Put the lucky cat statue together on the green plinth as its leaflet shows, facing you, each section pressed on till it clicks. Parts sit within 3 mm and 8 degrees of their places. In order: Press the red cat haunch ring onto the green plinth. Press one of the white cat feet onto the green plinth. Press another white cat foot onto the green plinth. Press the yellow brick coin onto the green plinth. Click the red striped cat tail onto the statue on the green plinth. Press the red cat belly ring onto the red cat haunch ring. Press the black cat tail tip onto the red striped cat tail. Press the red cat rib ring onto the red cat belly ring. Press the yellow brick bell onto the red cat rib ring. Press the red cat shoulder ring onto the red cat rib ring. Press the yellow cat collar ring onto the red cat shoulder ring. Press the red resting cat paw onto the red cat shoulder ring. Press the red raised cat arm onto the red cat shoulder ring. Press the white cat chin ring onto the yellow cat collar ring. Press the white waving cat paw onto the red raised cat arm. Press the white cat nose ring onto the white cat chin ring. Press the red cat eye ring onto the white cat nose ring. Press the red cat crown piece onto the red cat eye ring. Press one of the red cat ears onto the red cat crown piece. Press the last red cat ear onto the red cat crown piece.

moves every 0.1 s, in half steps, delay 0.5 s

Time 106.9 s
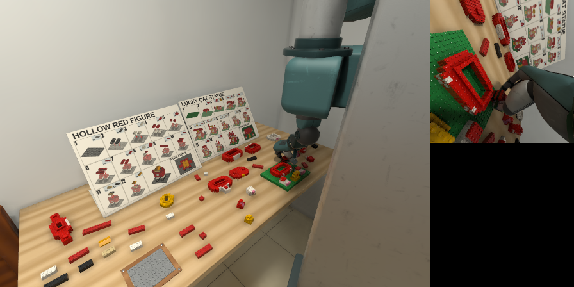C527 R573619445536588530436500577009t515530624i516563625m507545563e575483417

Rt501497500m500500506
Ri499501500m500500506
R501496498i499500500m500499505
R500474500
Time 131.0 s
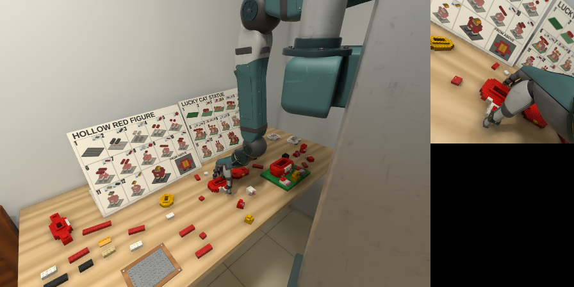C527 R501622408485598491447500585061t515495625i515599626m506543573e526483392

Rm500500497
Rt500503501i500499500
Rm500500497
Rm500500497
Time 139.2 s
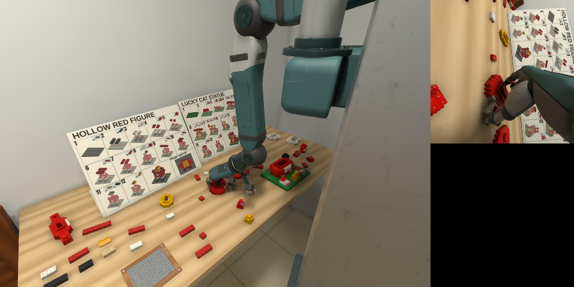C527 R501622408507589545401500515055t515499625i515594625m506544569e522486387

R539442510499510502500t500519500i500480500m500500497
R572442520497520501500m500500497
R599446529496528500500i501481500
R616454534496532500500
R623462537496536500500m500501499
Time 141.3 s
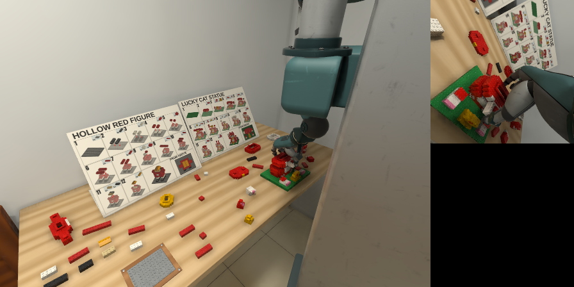C527 R566606425529592524435500576055t515499624i516592625m506545563e567471416

R500508500
R500508500500500500500
R500508500
R500506500
R502506501
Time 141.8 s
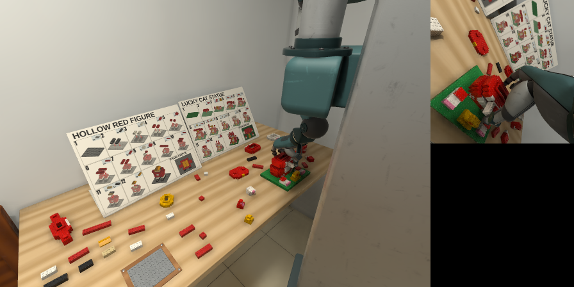C527 R566607425529592524435500576055t515499624i516592625m506545563e567472416

hold
R501504498
hold
hold
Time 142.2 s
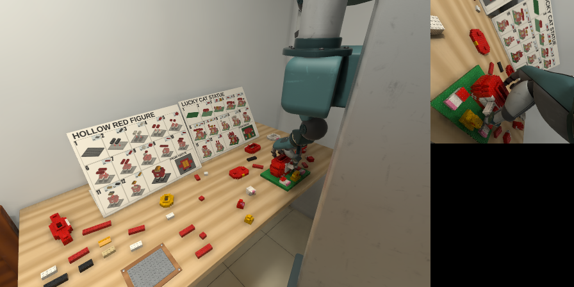C527 R566609425529593524436501576055t515499624i516592625m506545563e567473416

hold
R502508501t502530499i501472499
R502512501t502537497i502464497
R503518499t503538496i503464496
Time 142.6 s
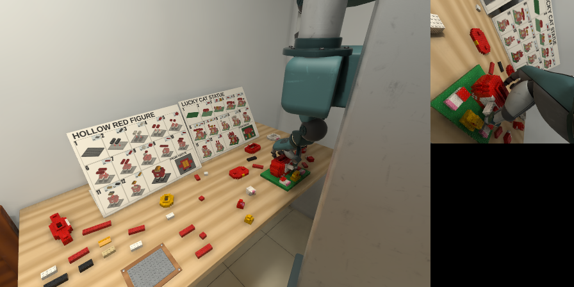C527 R566610425529593524436500576055t515499624i515592625m506545563e567474416

R502524501
R504524502t503538496i504463496
hold
hold
hold
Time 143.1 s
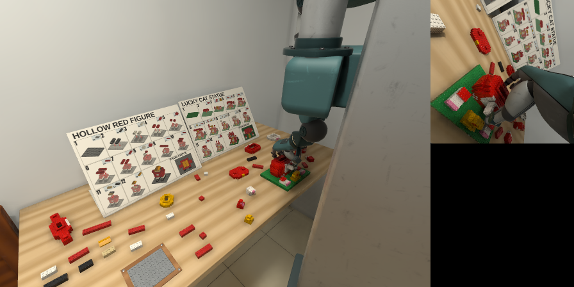C527 R566610425529593524436500576054t514500624i514592625m506545563e567475416

R501508503
R501498503t503528499i504472499
R501496503t501510501i501490501
R502496501t499499500i499501500
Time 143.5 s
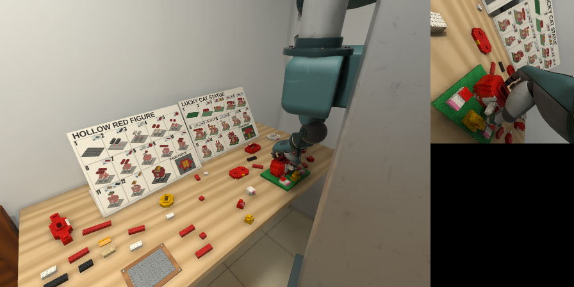C527 R566611425529592525436500576054t513500624i513592625m506545563e567476416

Rt498497500i498503500
Rt498496500i498505500
Rt499492500i500508500m500499505
Rt501494500m500500506
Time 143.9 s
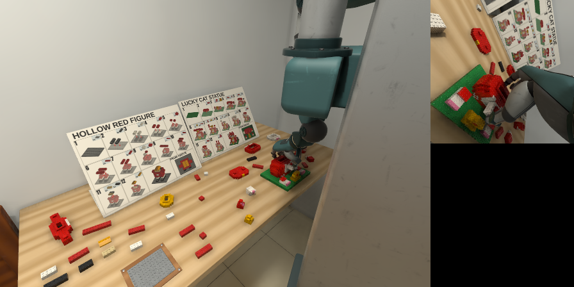C527 R566610425529593524436500577054t515500624i515592625m506545563e567474416

Rt502497500i502503500m500500506
Rm500500506
R500496500t501508501i501492501m500499506
R493478495497502503500t501513501i501488501m500499504
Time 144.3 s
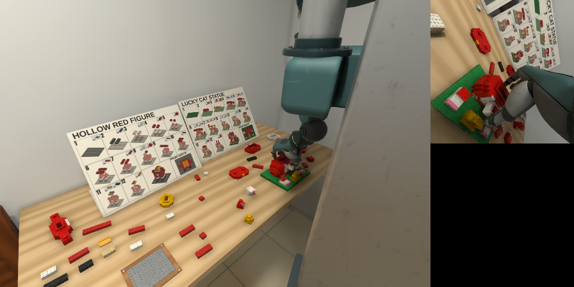C527 R566610425529593524436501577063t513494624i513599625m506545564e567474416

R484460487491502505500t500512500i500488500
R461454464478494501500t500510500i500501500
R440462437464488498500t500510500i500507500
R423482415456488497500t500512500
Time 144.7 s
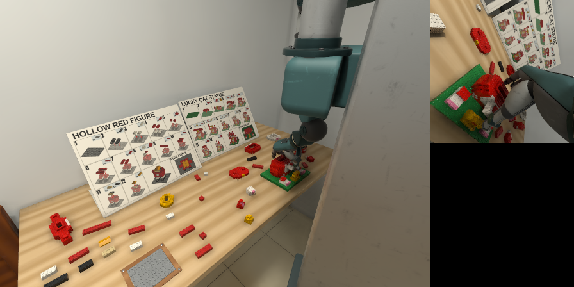C527 R566609425529593524436501577065t515493624i515600625m506544572e567474416

R417502404455492498500t500510500
R417524398462496501500t500509500i500501500
R416536395472500504500t500507499i500487502m500500499
R419540390483498508500t500500499i500496500m500500501
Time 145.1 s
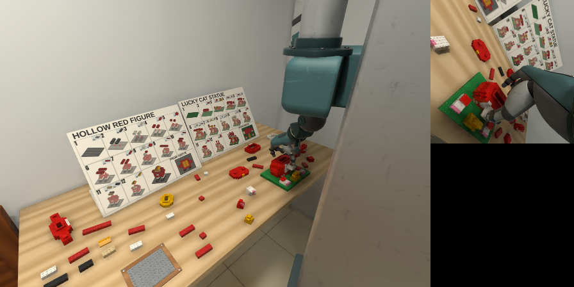C527 R559602418528595511433511574048t515507625i515595626m506544574e560461413

R418538387492494514500t500501500i500491499m500500501
R420534386499488519500m500500501
R427532391502484520500i500493499
R439528409502484520500t500501500i500489500
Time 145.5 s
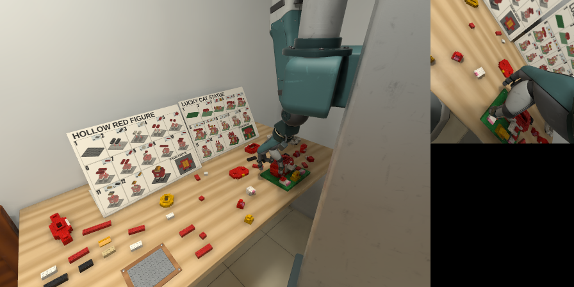C527 R543605397528595488431529566036t515519625i515596626m506544574e541460403

R453524430501488518500i500488500
R474514459t500507499i500493500m500500499
R491506481500498506500t502521495i502482497m500500497
Rt500503499i500495499m500500499
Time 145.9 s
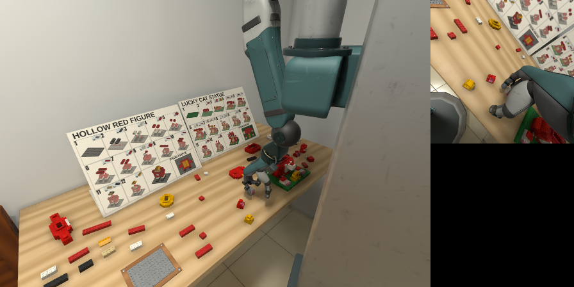C527 R528612376519597487423523560031t515519625i515586625m506544575e521471387

Rt500493501i499500500m500500501
Ri499507501
Rm500500501
R500508500
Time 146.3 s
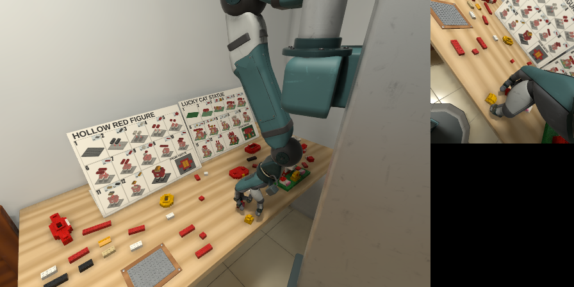C527 R522615367512599488419516556017t516527624i516573625m506544574e514477377

R498522499500502500500
R498532499t500504500i500499500
R501532498t500507499i500497500m500500498
R501522498t500502500i500499500m500500499
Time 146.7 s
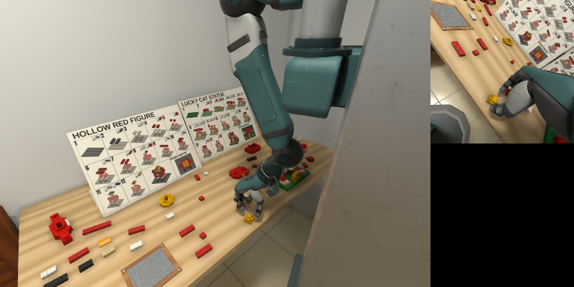C527 R522615366511599488418516556023t516521624i515573625m506543574e513477377

R500510500t500503500i500497500m500500498
Rt499500500i500499500m500500501
Rt500503500i500497500m500500499
R500500500500500500500t500504500i500496500m500500502
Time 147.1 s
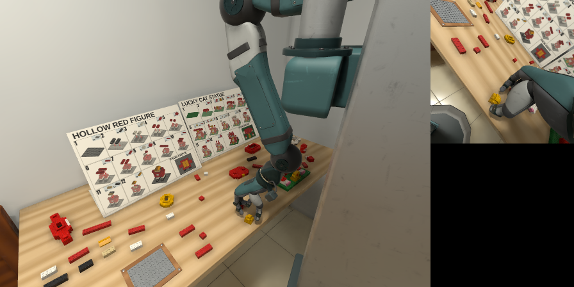C527 R522621366511599488419516556021t516523624i515573625m506543574e514482376

hold
Rt500504500i500496500
Rt500504500i500496500
hold
Rt500501500i500499500
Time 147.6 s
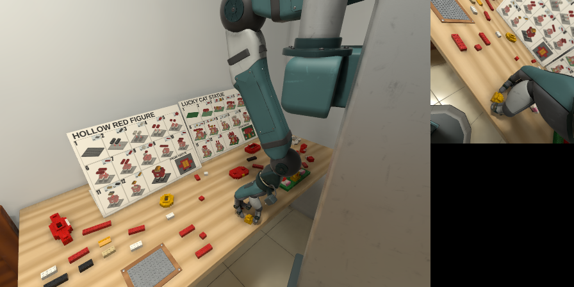C527 R522622366511599488419516556017t515526624i515570625m506543573e514483376

Rt500502499i500497499m500500497
Rt500504499i500495499
Rm500500497
Ri500496499m500500497
Rm500500497
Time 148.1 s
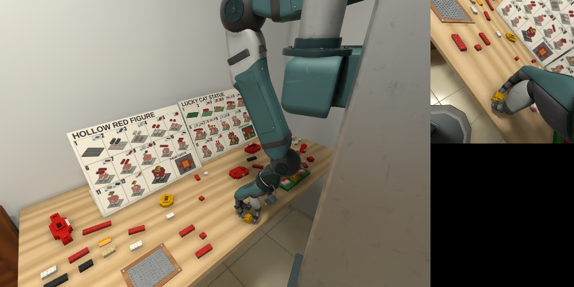C527 R522622366511599488419516556011t516530625i515567625m506543574e514483376

Rt500505499
hold
R501500498505488498500
R500500496514466493500
R498502495520450489500
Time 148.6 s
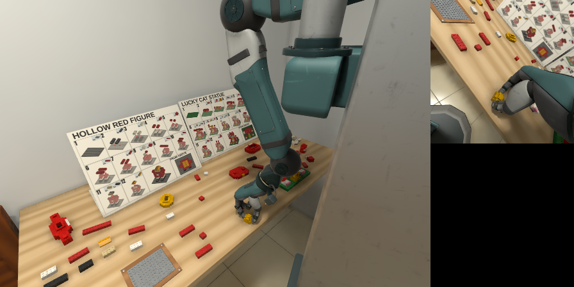C527 R522622366511599488419516556010t515530624i515565625m506544570e514483376

R497502492524446490500
R498502495518458493500
hold
R501502498503494499500
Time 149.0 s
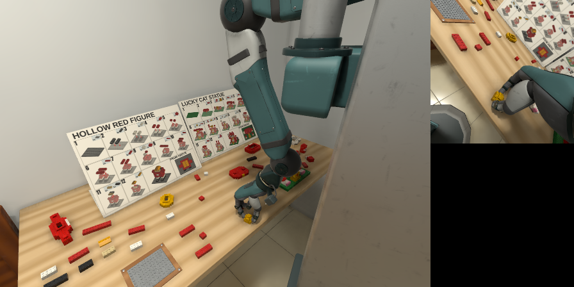C527 R522622366513599491416515552010t515530624i515566625m506543569e513483375

hold
hold
Rt500502500i500498500
R500500500t501500500i500499500
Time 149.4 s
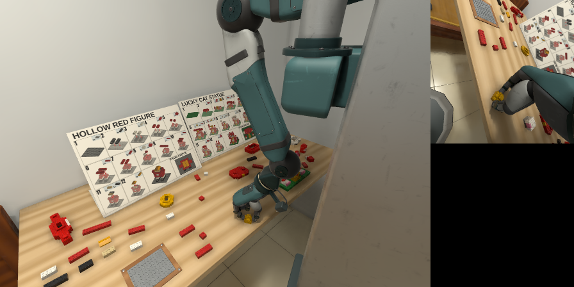C527 R521622366519598510404516525010t515530624i515566625m506543569e512484373

Rt500498500i500502500
Rt500496500i500504500
Rt500496500i500505500
Rt500495500
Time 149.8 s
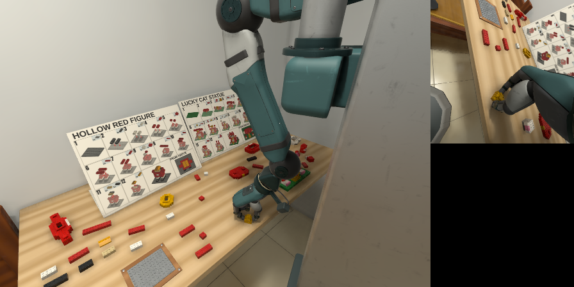C527 R521622366518598511404516524010t515530624i515566625m506543569e512484372

Rt500497500
Ri500503500
hold
hold
hold
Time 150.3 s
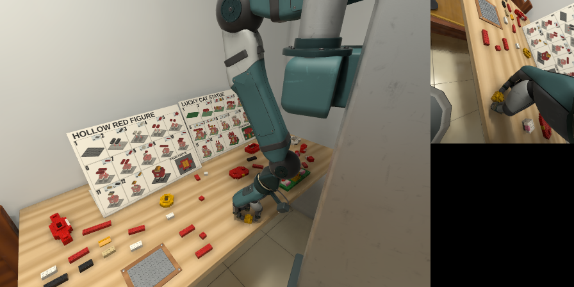C527 R522622366519598511404516524017t515525625i515570625m506543569e512484372

hold
R499476502499504502500t500497500i500505501m500500503
R500454504495512502500m500500504
R501454507482534501500i500501500m500500504
R502470510471556496500m500500503
R502482512462570493500i500498500
R500488511461574490500i500499500
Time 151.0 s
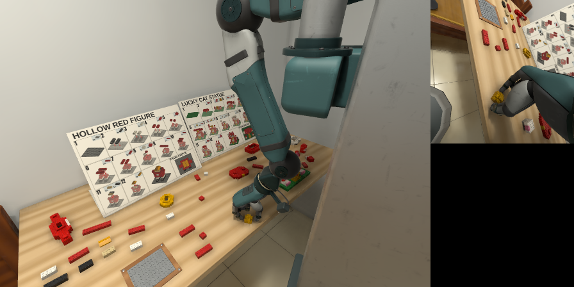C527 R521621366518598510404515524020t515523625i515573625m506543569e511482373

R501492509464576487500
R503494508466576483500
R506496507468576482500
R504498506472574479500
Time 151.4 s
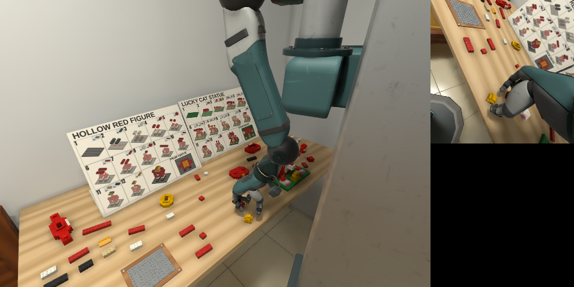C527 R522614367519597486418524552023t515521625i515574625m506543574e513472376

R505500504474572478500
R505500504478572475500
R506498502481572473500
R503498499486568472500
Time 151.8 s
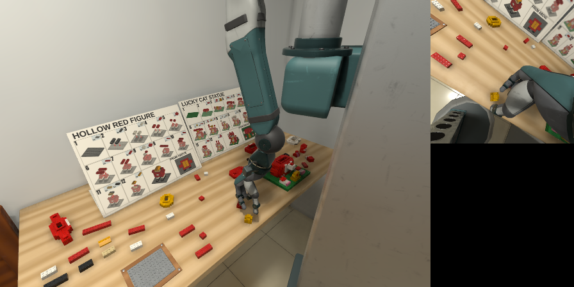C527 R522612367513588454458547578023t515521625i515573625m506543574e516466380

R501500498488566471500
R502500496492564468500
R502500496495564465500
R500498494500564465500
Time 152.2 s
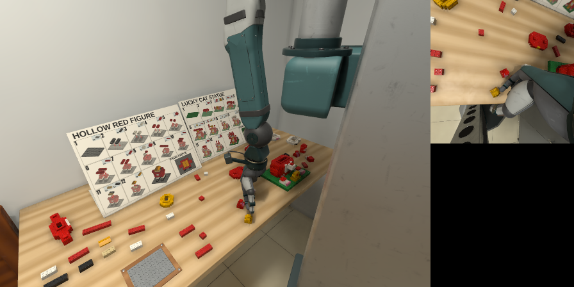C527 R522612367498578438509562578023t515521625i515573625m506543574e517465381

R500500494503562462500
R500500494506560461500
R500502494510558461500
R500502496515558459500
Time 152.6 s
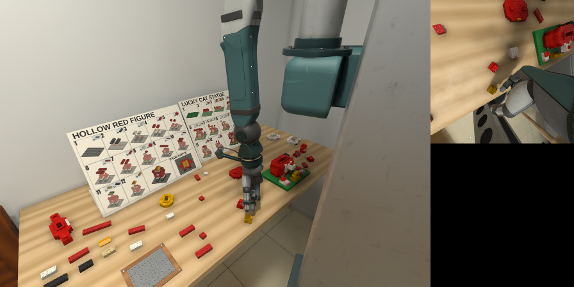C527 R522612366486576437555559559023t515521625i515573625m506543574e517465381

R500502496519556460500
R498504495523554462500
R498508495526550463500
R499510497528546469500
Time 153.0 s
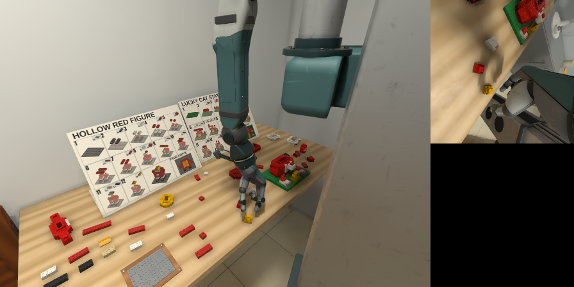C527 R522612366482583448588537529023t515521625i515573625m506543574e514468378

R500514500525538478500
R500518500521528487500
R500514500511516494500
hold
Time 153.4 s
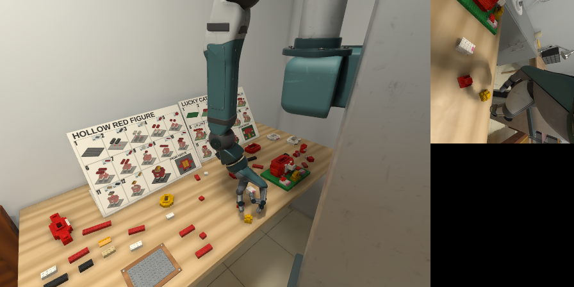C527 R522613366490594468599509496023t515521625i515573625m506543574e511472373

R500500500500500500500
hold
R503500499500500500500
R500502500504504500500
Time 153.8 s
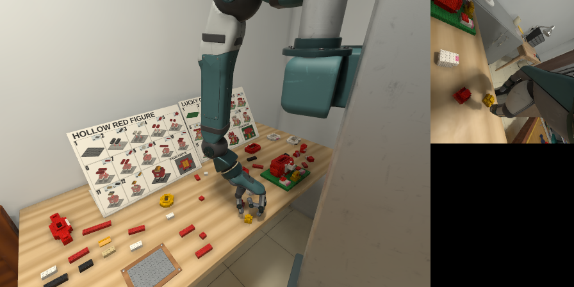C527 R522616366496599484597500476023t515521625i515573625m506543574e510477371

R499506502508510497500
R497514501508508497500
R500522500505506498500t500503500i500496500
R500524500t500505499m500500499
R500522500t500503500m500501500
Rt500504499i500496499m500500499
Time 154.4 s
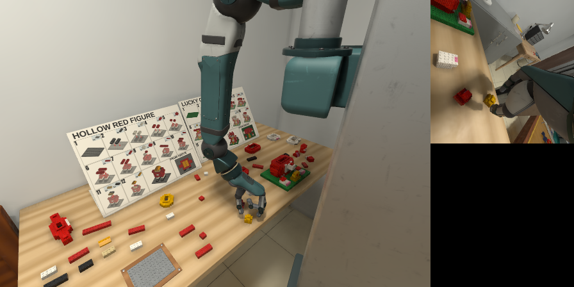C527 R522617366496599486597500474023t515521625i515573625m506543574e510477370

R500504500t500499500i500499500m500500501
Rt500499500
Rt500503500i500497500
Ri500495500
